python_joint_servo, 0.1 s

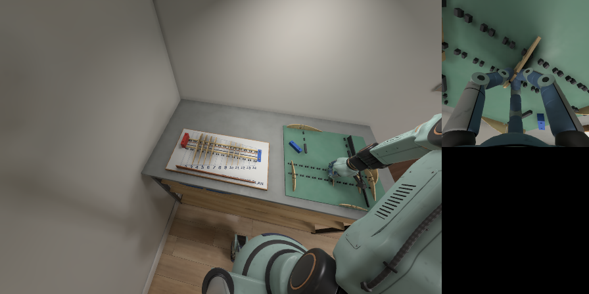R joints 32 45 106 18 17 -139, 448 -276 27, 17 -5 -98, 1 100 -5, 0, tips 0 -11 146, 5 4 145, -6 4 146. Torso joints 319. Base. Camera 37 224 737, 53 11 -84, 20 -98 0
arm.servo_j([0.564, 0.777, 1.848, 0.310, 0.295, -2.418])
arm.gripper.move(0.000)
arm.move_thumb(0.000, -0.011, 0.146)
arm.move_index(0.005, 0.004, 0.145)
arm.move_middle(-0.006, 0.004, 0.146)
torso.move(0.319)
base.move(0.000, 0.000, 0.000)

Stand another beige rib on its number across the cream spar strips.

arm.servo_j([0.565, 0.751, 1.856, 0.294, 0.312, -2.402])
arm.gripper.move(0.003)
arm.move_thumb(0.000, 0.004, 0.138)
arm.move_index(-0.011, -0.006, 0.133)
arm.move_middle(0.010, -0.006, 0.134)
